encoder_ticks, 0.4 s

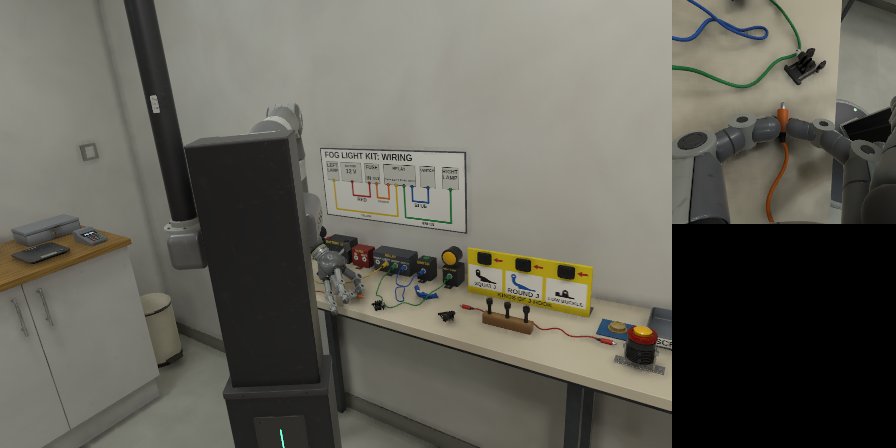R joints -1 78 0 96 145 -60 88, 416 -160 15, -40 -62 -68, -89 43 14, 4, tips 0 -16 158, 30 115 165, 0 12 160, -30 114 165. Torso joints 983. Base. Camera -985 -242 733, 95 9 -31, 6 -99 -10
2032,2938,2046,3137,3697,1371,3054,4,0,-16,158,30,115,165,0,12,160,-30,114,165,983,0,0,2048

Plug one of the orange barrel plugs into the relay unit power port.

2030,2891,2044,3179,3614,1379,2989,0,0,-1,148,30,102,174,0,-11,145,-30,102,174,984,0,0,2048
